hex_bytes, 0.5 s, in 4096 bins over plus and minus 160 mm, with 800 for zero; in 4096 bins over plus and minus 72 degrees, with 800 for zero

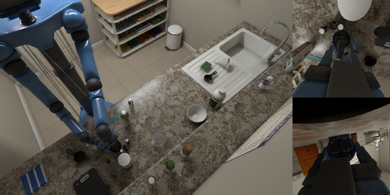R -272 1170 301, 91 34 -21, 23 0 97, 84. L -271 1064 301, 0 100 1, -73 0 -68, 50. Base. Camera 1215, -4 86 52, 100 4 0

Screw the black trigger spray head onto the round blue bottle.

8008008008008008002B17FD809914800800800788800800800
